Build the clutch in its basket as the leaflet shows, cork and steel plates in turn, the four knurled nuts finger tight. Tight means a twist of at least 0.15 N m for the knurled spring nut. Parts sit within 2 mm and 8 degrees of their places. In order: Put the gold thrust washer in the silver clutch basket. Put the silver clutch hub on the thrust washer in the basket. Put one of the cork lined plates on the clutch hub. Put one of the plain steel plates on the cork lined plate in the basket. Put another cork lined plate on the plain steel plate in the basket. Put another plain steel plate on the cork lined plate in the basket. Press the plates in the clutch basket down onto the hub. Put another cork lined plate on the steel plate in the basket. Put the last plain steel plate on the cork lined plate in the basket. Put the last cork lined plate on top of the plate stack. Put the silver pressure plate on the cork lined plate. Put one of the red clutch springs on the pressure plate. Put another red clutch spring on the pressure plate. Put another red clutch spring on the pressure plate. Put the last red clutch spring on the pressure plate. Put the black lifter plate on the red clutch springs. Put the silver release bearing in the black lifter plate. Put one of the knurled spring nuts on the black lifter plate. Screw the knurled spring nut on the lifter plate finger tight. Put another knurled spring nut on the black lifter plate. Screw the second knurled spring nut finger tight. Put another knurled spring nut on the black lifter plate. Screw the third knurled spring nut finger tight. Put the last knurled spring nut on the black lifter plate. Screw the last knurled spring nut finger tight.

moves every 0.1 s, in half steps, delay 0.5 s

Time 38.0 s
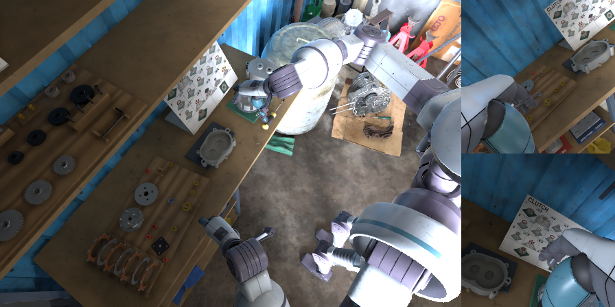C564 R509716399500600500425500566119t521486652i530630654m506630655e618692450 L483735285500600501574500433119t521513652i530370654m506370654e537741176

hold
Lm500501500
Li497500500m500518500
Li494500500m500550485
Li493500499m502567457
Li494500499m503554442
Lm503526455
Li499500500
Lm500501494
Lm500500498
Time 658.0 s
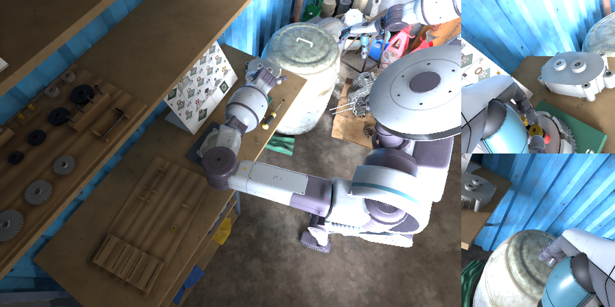C564 R642758514500600500432500573119t521486652i530630654m506630655e725626443 L519774463500600500539500408007t524461633i526422635m509446593e482705333

L500498500500504500500t500493497i501508497m500500496
L498498500502520500500t500493498m500500496
L498498502502534500500m500500496
L498498502500542500500t501492497m500500496e495488485
L498498502500542500500t501490495i502511495m500500496
L498500502502542498500t500488494i502512494m500500496
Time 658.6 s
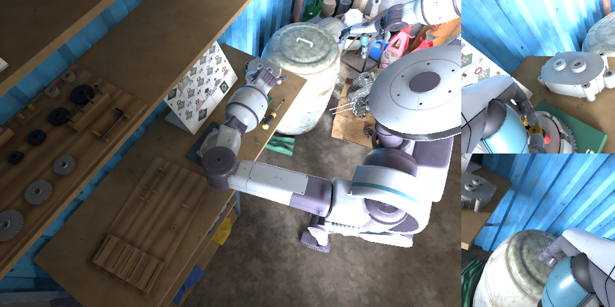C564 R642758514500600500432500573119t521486652i530630654m506630655e725626443 L519774463500600500539500408003t524459632i527425634m509447589e482705333

L498500500502538498500t500486493i503514493m500499497
L498500500500524498500t499484493i503516492m500499498
Lt499483492i503517491m500499498
Lm500499498
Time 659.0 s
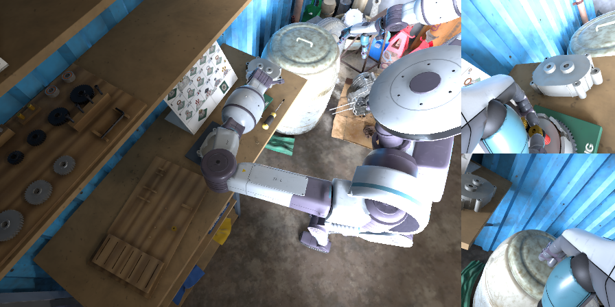C564 R642758514500600500432500573119t521486652i530630654m506630655e725626443 L519774464500600500520500402004t525460633i527424635m509446584e482704331

L500500500500500500500
hold
hold
L498500502500518498500e501494504
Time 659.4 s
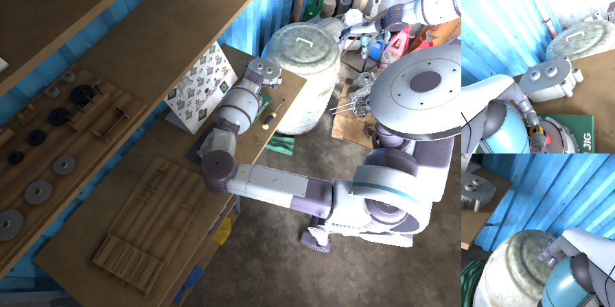C564 R642758514500600500432500573119t521486652i530630654m506630655e726626443 L518774464500600501496501400004t527459633i527424635m509445580e481704329

L500500502500532500500
L500500502500526500500
Lt498486493i503516491
Lt497485493
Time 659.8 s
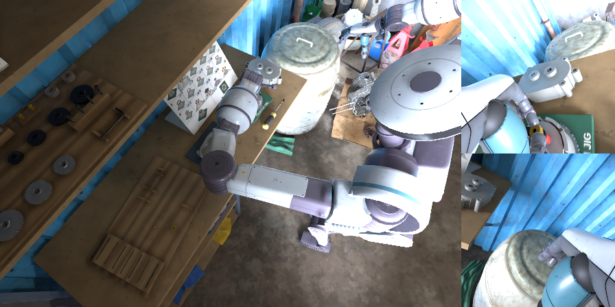C564 R642758514500600500432500573119t521486652i530630654m506630655e726626443 L519773464500600501495501400004t527459633i526424635m509444578e481704329

Li504517490
Lt498488495i503513493
Lt499496498i501505498
Lt500501500i498500500
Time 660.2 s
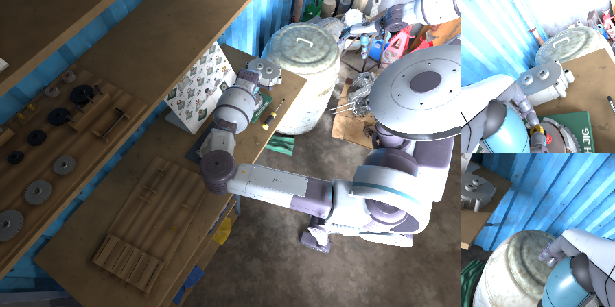C564 R642758514500600500432500573119t521486652i530630654m506630655e726626443 L518773464500600501482501402004t527459632i526425636m509444578e481704329

Li499499500
Lt500501500i499498500
hold
Lt500502500i499497500
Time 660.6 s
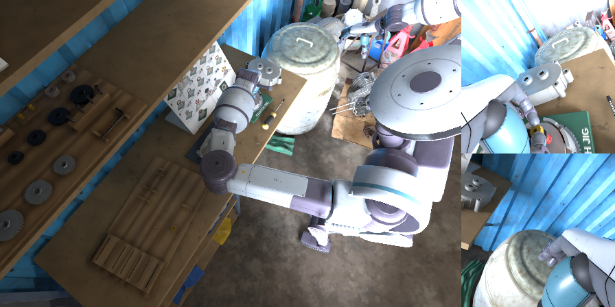C564 R642758514500600500432500573119t521486652i530630654m506630655e726626443 L518773464500600501481501402004t528459633i528425636m509444578e481704329

hold
Lt500502500i500498500
hold
L498498500
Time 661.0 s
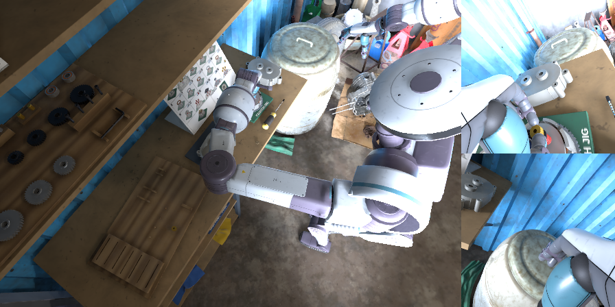C564 R642758514500600500432500573119t521486652i530630654m506630655e726626443 L519773464500600501480501402007t528461633i526423636m509444578e481704329

L498478498
L495458493
L479454465t499500500m500501505e487470462
L461466432t498500500m500502509e481476428
L446478406498498500500t497500500m500502509e480486402
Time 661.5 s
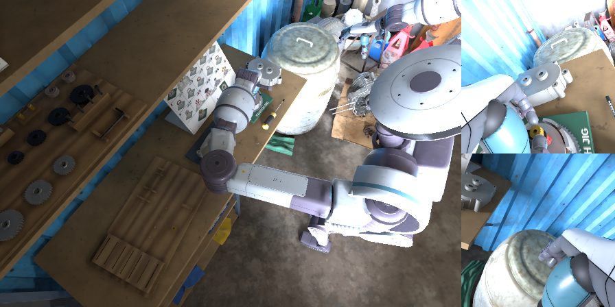C564 R642758514500600500432500573119t521486652i530630654m506630655e726626443 L519773464500600501480501402010t528463633i526421636m509444578e481704329

Re502500502 L441484399500496498500m500500508e483492393
L442494397500494498500m500499506e486496391
L441498399498494498500e492498390
L441498399498494498500e498498391
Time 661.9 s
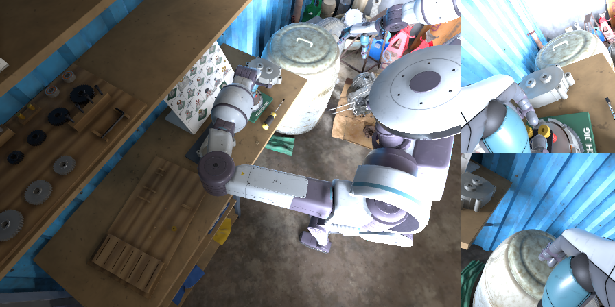C564 R642758515500600500432500573119t521486652i530630654m506630655e725626443 L516766460500600501480501402010t527464633i526420636m509445581e480700326

L441496401498494500500m500500501e503496394
L443504399498494500500e507502395
L441498399e512500398
L441500399498496498500e517500401
